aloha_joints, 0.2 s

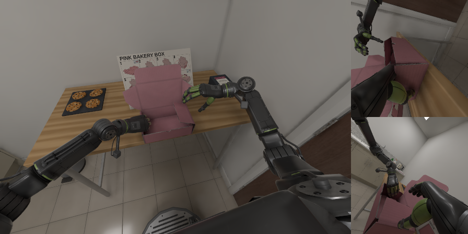R joints 28 39 -3 88 107 -80 -61, 494 -227 1019, 19 58 -79, 23 76 61, 82, tips 15 0 125, 21 96 126, 4 97 125, -12 99 122, -28 99 105. L joints 52 32 -69 95 60 -36 -57, 546 16 890, 67 -11 -73, 14 99 -2, 3, tips 14 -36 124, 23 -54 124, 4 -54 125, -12 -54 120, -27 -53 109. Torso joints 454. Base. Head -17 48. Camera 96 -23 1422, 65 -19 -74, -29 -96 0
[0.912, 0.565, -1.209, 1.650, 1.043, -0.629, -1.000, 0.04, 0.014, -0.036, 0.124, 0.023, -0.054, 0.124, 0.004, -0.054, 0.125, -0.012, -0.054, 0.120, -0.027, -0.053, 0.109, 0.489, 0.679, -0.057, 1.541, 1.872, -1.393, -1.069, 0.86, 0.015, 0.000, 0.125, 0.021, 0.096, 0.126, 0.004, 0.097, 0.125, -0.012, 0.099, 0.122, -0.028, 0.099, 0.105, 0.454, 0.000, 0.000, 0.000, -0.290, 0.832]

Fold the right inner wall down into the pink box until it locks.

[0.892, 0.556, -1.224, 1.614, 1.048, -0.599, -1.030, 0.00, 0.019, -0.068, 0.108, 0.020, -0.039, 0.117, 0.005, -0.046, 0.121, -0.012, -0.053, 0.120, -0.026, -0.053, 0.109, 0.433, 0.626, 0.016, 1.443, 1.965, -1.415, -1.210, 0.91, 0.015, -0.005, 0.124, 0.021, 0.098, 0.126, 0.004, 0.099, 0.125, -0.012, 0.098, 0.122, -0.028, 0.099, 0.106, 0.453, 0.000, 0.000, 0.000, -0.290, 0.832]
